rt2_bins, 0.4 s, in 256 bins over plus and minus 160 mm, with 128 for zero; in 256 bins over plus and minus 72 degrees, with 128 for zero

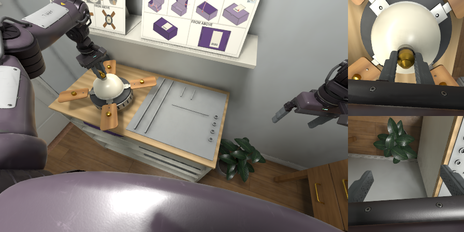R 434 -358 1092, 0 0 -100, 0 100 0, 110. L 601 476 1037, 0 0 -100, -95 32 0, 26. Base. Head 10 57. Camera 125 13 1497, 53 10 -84, 18 -98 0

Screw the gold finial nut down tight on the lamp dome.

0 128 128 128 128 128 128 0 128 128 128 128 128 107 255 128 128 128 128 128
